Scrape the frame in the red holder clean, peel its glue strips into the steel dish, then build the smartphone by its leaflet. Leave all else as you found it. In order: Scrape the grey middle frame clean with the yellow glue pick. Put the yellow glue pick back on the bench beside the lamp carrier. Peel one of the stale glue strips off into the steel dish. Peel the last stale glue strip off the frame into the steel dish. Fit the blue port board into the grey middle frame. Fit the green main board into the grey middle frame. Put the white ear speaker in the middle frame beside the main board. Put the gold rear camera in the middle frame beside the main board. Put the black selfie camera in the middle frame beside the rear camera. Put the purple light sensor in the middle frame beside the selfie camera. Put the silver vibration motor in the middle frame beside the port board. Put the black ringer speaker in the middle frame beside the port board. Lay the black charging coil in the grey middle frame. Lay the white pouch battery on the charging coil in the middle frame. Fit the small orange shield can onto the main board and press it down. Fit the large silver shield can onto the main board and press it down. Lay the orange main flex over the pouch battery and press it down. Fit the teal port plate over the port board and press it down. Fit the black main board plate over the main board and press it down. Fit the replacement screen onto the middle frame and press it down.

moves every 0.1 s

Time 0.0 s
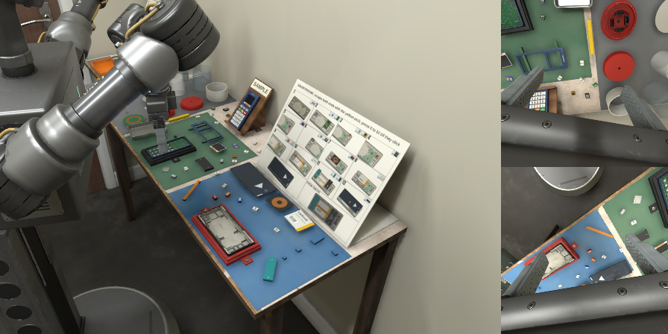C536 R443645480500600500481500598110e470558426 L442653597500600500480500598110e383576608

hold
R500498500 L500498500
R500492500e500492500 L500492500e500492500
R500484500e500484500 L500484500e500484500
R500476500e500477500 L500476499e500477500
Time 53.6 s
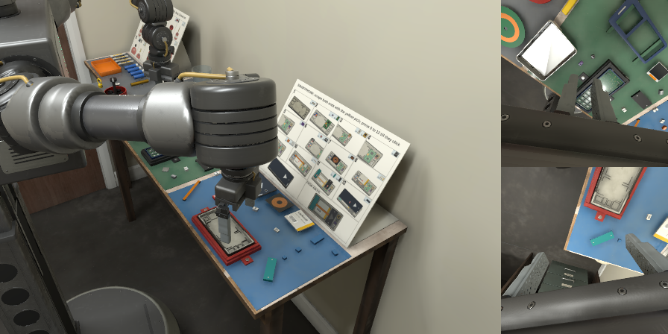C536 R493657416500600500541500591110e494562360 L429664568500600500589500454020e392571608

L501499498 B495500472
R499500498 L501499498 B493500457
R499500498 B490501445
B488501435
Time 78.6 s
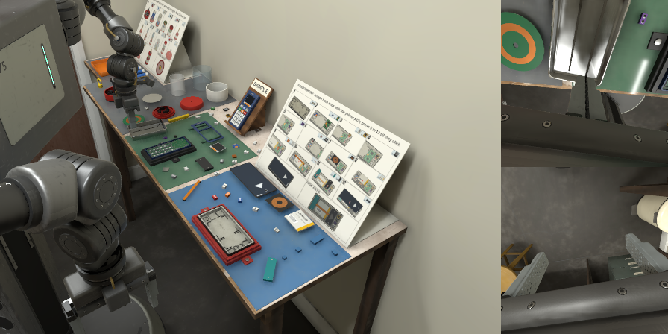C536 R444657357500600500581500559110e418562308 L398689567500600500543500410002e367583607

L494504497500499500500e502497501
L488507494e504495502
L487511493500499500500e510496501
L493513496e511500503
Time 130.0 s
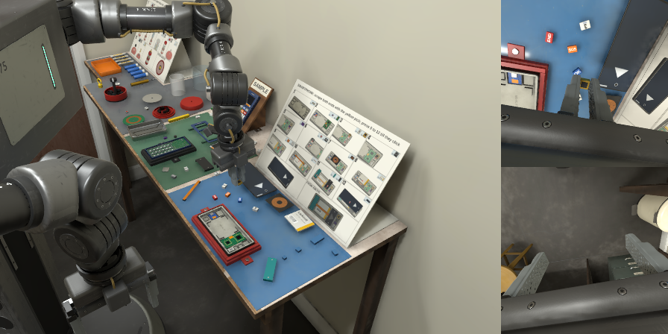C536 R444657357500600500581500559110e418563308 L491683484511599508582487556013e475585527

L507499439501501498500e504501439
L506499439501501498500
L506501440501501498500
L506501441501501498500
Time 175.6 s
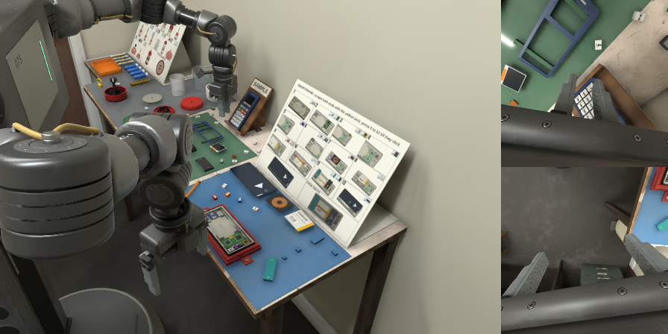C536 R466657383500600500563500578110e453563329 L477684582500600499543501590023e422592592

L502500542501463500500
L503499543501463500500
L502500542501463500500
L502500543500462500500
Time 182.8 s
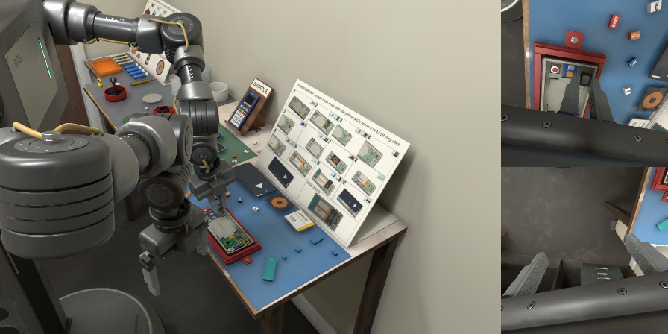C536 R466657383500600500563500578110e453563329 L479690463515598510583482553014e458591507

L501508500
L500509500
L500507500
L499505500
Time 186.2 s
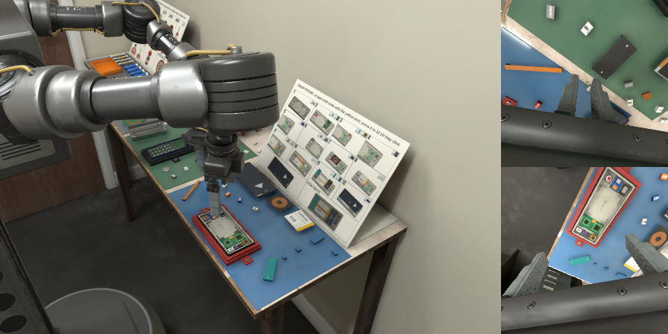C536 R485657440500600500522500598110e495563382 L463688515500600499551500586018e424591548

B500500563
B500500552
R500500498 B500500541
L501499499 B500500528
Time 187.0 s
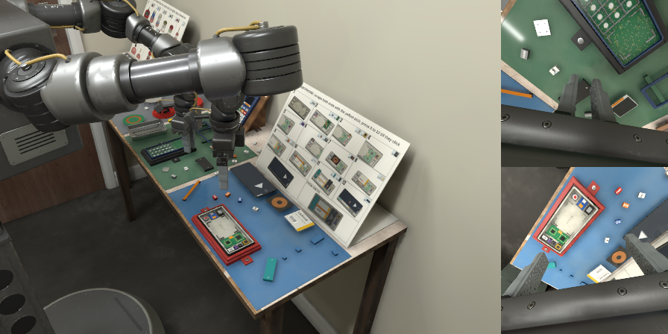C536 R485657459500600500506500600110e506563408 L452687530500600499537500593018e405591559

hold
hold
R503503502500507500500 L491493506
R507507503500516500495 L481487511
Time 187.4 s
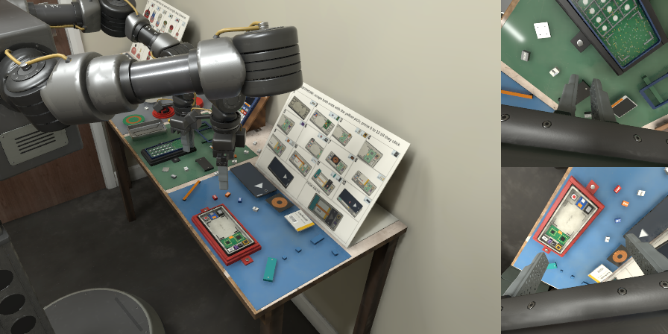C536 R486658460500600500512500599110e506563408 L450686531500600500537500593018e404591560

R512511506500526500500 L468484520
R515513509500533500491 L458486526
R517515510500537500500 L451487530
R517516509500538499497 L450487531e461487542
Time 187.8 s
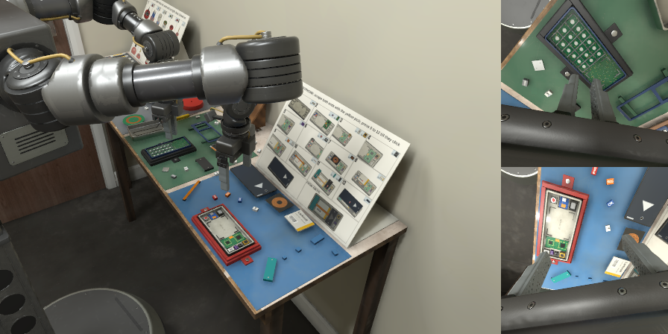C536 R492663463500600500553500585098e506567410 L434680541501600500537500593018e393586575

R517516508500537499500e502509507 L450487530e461485539
R517516508500537500496e501508510 L451487530
R518515509500537500500 L451486530
R517516508500538500497 L450488530
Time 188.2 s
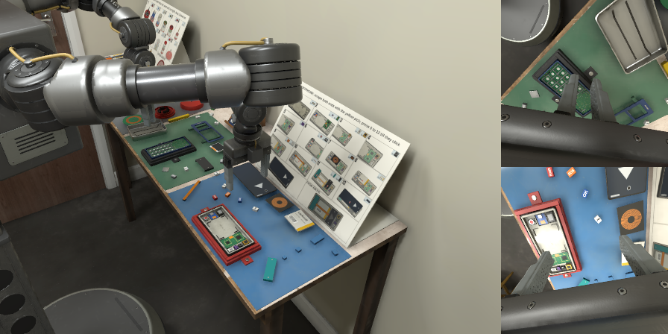C536 R498669466500600500587500549091e507571413 L415675553501600500537500593018e377581589

R517515509500537499500 L450487530
R517516509500537499496 L451487530
R518516509500538500500 L451486530e445487522
R517516509500538500497 L451487530e444487518
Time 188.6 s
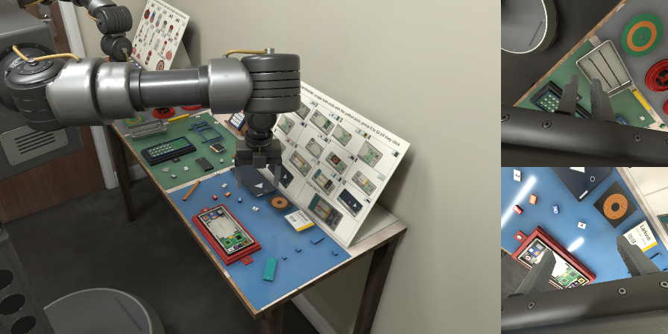C536 R505676469499600500600501500084e507577416 L396670565501600499537500593018e356577599

R517516508500537500500 L451487530e441488515
R517515509500537499496 L451487530e440488511
R518515508500537499500 L454488527e443490507
R517516509500538499497 L460489523e448494504
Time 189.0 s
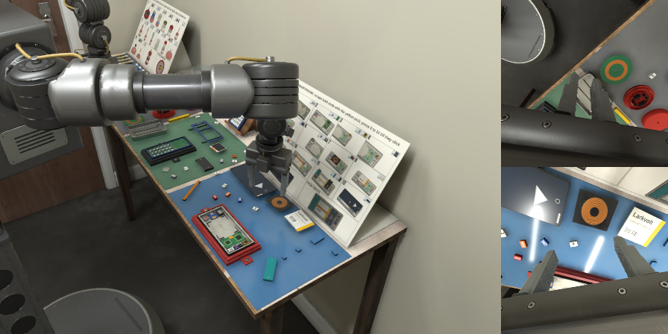C536 R512681473500600499588500452077e507582420 L378665576501600499537500593018e333572605

R517516509500537499500 L472493517
R516517508500535500500 L484495511
R512519505500525500500 L494498505
R507520503501514500500
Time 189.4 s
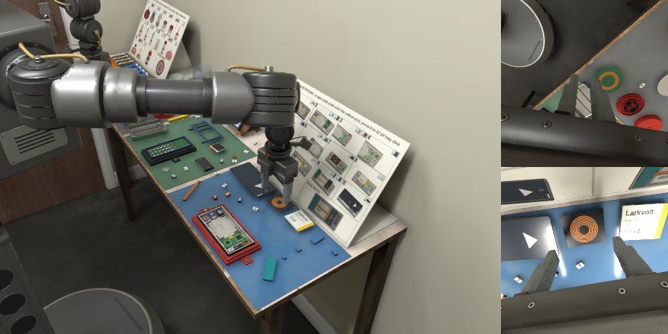C536 R517689475499600499561500421077e507588424 L372664580500600499537501593018e322572605

R504514501501506499500 L499500500501500500500
R501506500
hold
L500500500
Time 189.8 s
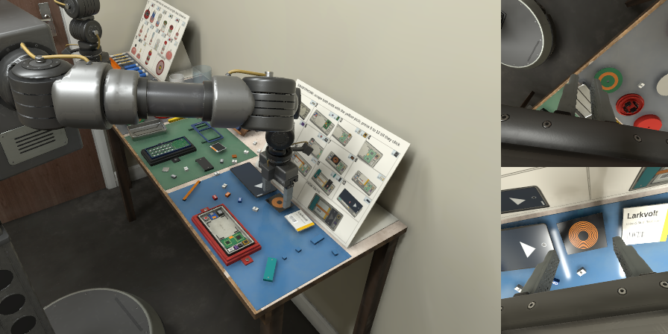C536 R518691476500600500558500419077e507590424 L372664580501600500537500593018e322572605

hold
R503504501500499500497
R507510504500499500496
R507515505
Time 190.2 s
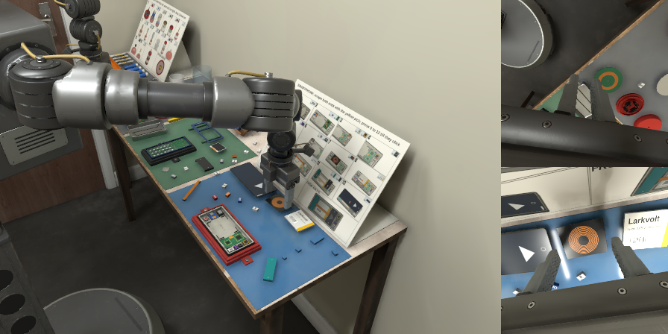C536 R519693476500600500559500419073e506591425 L372664579501600500537500593018e322572605

R505515504
R502511501
hold
R500501499
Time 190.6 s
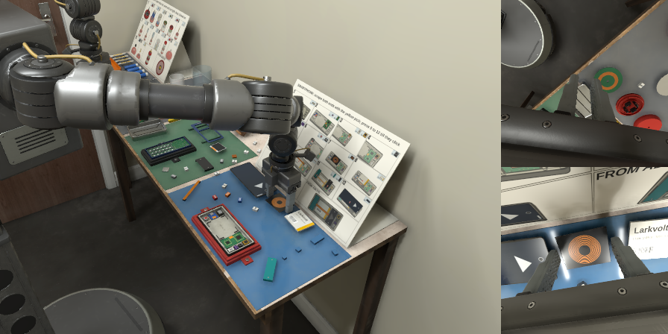C536 R520697477500600500559500419073e506594428 L372664580500600500537500593018e322572605

hold
R500500500500500500497
R500500501500500500496
hold
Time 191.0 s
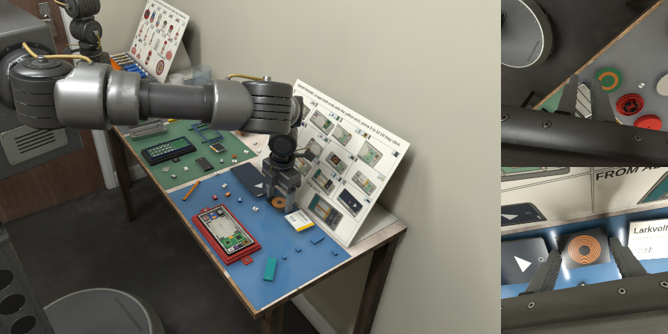C536 R520697477500600500559500419069e506594428 L372664580501600500537500593018e322572605

R500500500500500500497
hold
R500500499500500500497
hold
hold
R500500500500500500496
R500500500500500500509
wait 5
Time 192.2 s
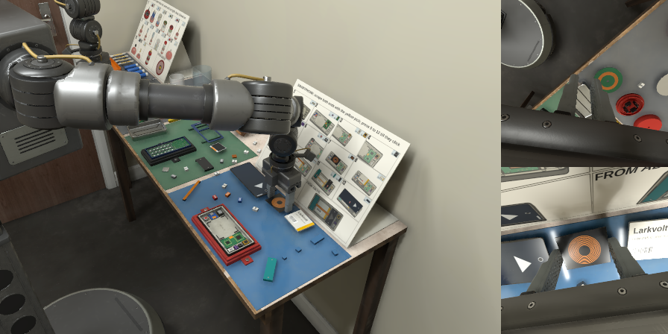C536 R520697477500600500559500419066e506594428 L372664580501600500537500593018e322572605

R500486500
R497474499
R485470490500501500500e504478481
R469478478
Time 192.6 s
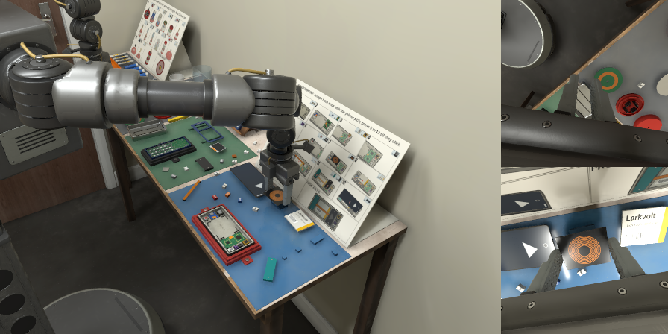C536 R517689475500600500559500419066e507590424 L372664580500600500537500593018e322572605

R457487470499502500500
R451495467500502501500
R449499466500502501500
R449500465500502501500
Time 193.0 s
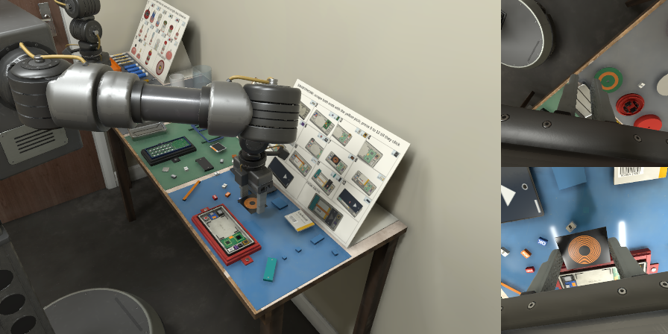C536 R498687462501600500557500418066e507588411 L372664580500600500537500593018e322572605

R449500465499502501500e498503479
R453502468500502501500e498503483
R465508477500502500500e499506491
R479514486e499510496
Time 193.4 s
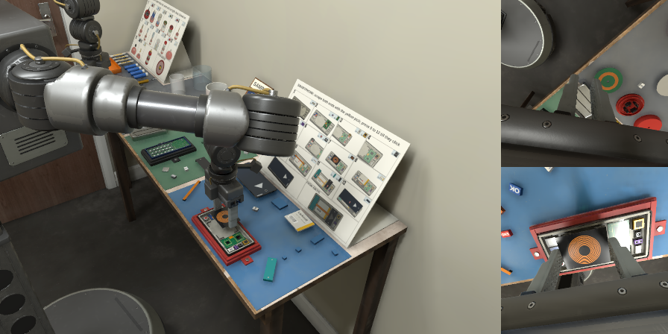C536 R483688452501600500554500416066e506590404 L372664580501600500537500593018e322572605

R491512494e499509500
hold
hold
hold
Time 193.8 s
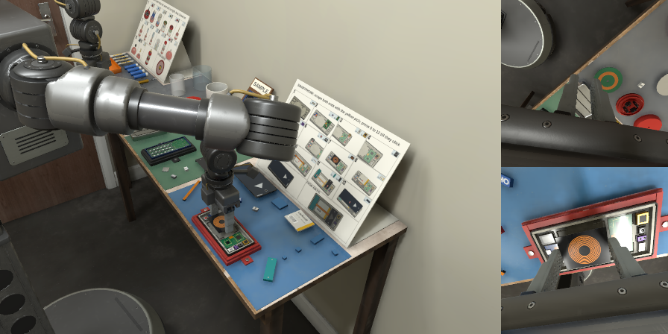C536 R481691451500600500554500416066e506592404 L372664580500600500537500593018e322572605

R500504500
R501508500
R501510500
R501508500
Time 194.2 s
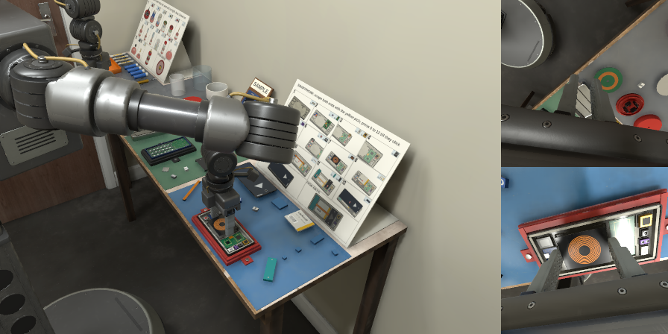C536 R481693451500600500554500416066e506593404 L372664580500600500537500593018e322572605

R500505500
hold
hold
hold
R500500500500500500510
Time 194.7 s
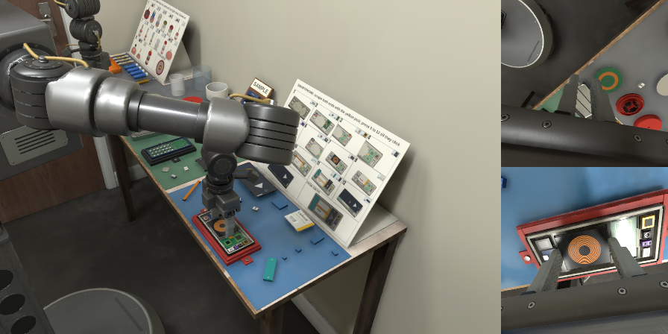C536 R481694451500600500554500416066e506594404 L372664580501600500537500593018e322572605

R500500500500500501503
R499496499
R498489498500500500500
R496484498
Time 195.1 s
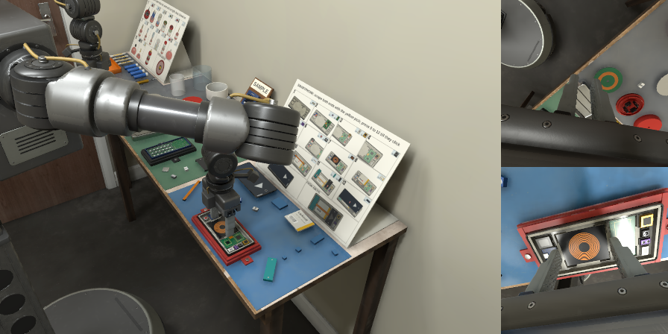C536 R481693451500600500554500416069e506593404 L372664580500600500537500593018e322572605

R494483497
R495487497
R497493497
hold
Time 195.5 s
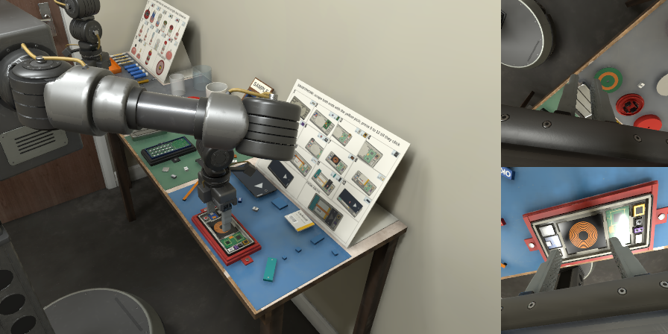C536 R479688450500600500554500416069e506591403 L372664580501600500537500593018e322572605

hold
hold
R511498502
R524496504500501500503
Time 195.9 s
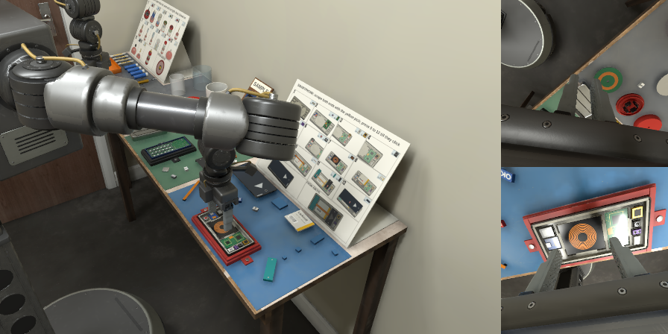C536 R481687450500600500554500416069e506590403 L372664580501600500537500593018e322572605

R540496506
R549499507500502500504
R555500508500502500500
R556500509500502500500e501493503
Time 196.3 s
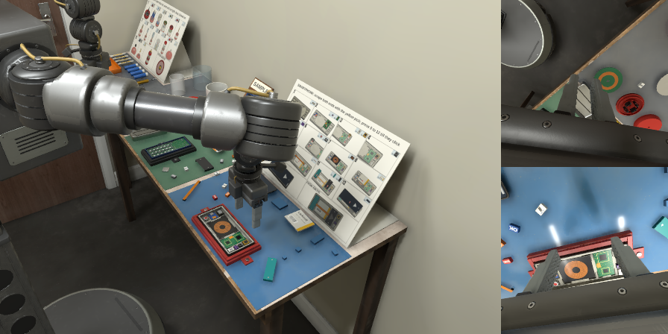C536 R500687452500600500552500415073e506588400 L372664580501600500537500593018e322572605

R557499509500502500500e502493510
R556499509500503499503
R556500509
R552501508500502499500
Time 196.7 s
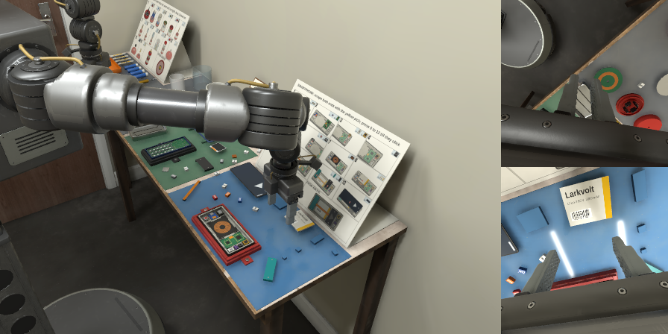C536 R522687456500600500549500413076e507587404 L372664580501600500537500593018e322572605

R539507506
R522513503
R509511501
R503505500
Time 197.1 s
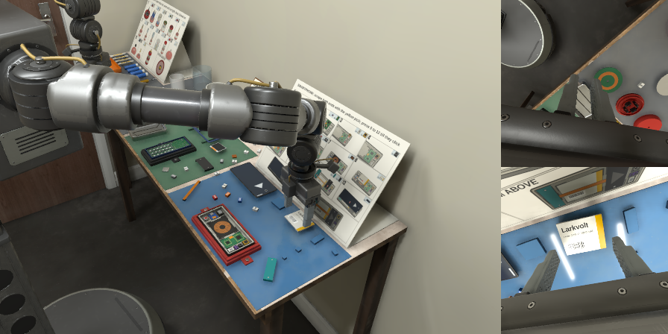C536 R531690457500600500549500413076e507589410 L372664580500600500537500593018e322572605

hold
R499500500500501500500
hold
hold
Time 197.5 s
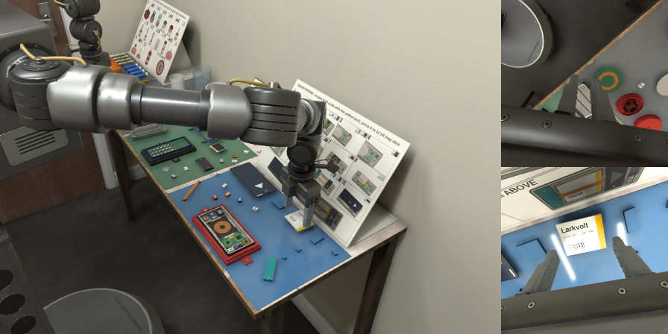C536 R530690457500600500548500412076e507589411 L372664580501600500537500593018e322572605

R504507502500500500497
R507513504
R506516503
R503514502
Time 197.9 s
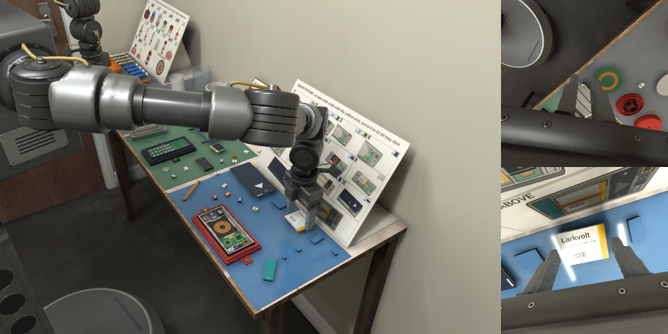C536 R532695458499600499548500412073e507592414 L372664580500600500537500593018e322572605

R500509500
hold
hold
hold
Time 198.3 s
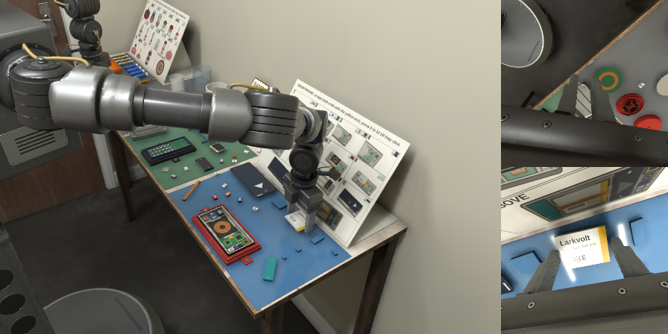C536 R532696458500600500548500412073e507593414 L372664580501600500537500593018e322572605

R500500500500500500497
hold
hold
R500499500500500500497
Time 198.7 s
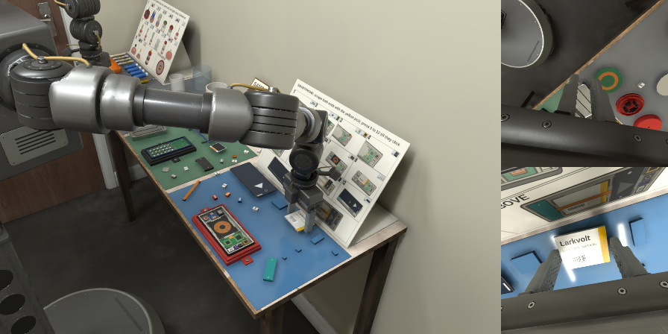C536 R532696458500600499548500412067e507593414 L372664580501600500537500593018e322572605

hold
R500500500500500500497
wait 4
R500486500
R496474500
